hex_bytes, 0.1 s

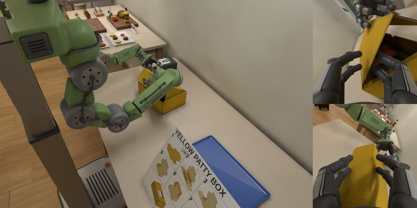R -33 638 987, -42 47 77, 61 -49 63, 54, tips 18 -35 146, 18 35 147, -18 35 147, -18 -45 147. L 4 681 1118, 55 16 -82, -68 65 -33, 25, tips 18 26 146, 18 -14 143, -18 -15 143, -18 14 144. Base. Camera 1618, 0 65 76, 100 0 0

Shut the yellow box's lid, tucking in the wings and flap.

7D77E08277C77F972C92880080080080080080080080080080081780286183D8017EF80E8DBCF98028138048007F2804800800800800800800800800800
